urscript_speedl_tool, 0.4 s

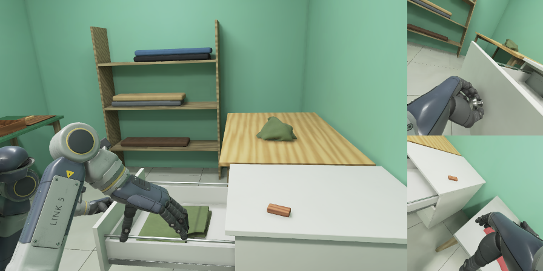R -117 353 473, 0 100 0, 98 0 20, 96, tips 15 -12 123, 21 106 124, 4 106 125, -13 107 122, -28 104 102. L -394 672 1042, 86 50 -11, -12 0 -99, 23, tips 18 -29 124, 22 -63 124, 3 -71 126, -12 -62 122, -28 -64 109. Base. Camera 747, -1 30 95, 100 4 0

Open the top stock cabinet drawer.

speedl(in_tool([0.000, 0.000, 0.000, 0.00, 0.00, 0.00]), a=5) # right
rq_move(0) # right
set_thumb([0.000, 0.000, 0.000]) # right
set_index([0.000, 0.000, 0.000]) # right
set_middle([0.000, 0.000, 0.000]) # right
set_ring([0.000, 0.000, 0.000]) # right
set_little([0.000, 0.000, 0.000]) # right
speedl(in_tool([0.001, -0.002, -0.001, 0.00, 0.00, 0.00]), a=5) # left
rq_move(52) # left
set_thumb([-0.005, 0.068, 0.003]) # left
set_index([-0.003, -0.087, -0.003]) # left
set_middle([0.003, -0.051, 0.000]) # left
set_ring([0.000, -0.073, 0.000]) # left
set_little([-0.002, -0.065, -0.002]) # left
set_base([0.000, 0.000, 0.000])
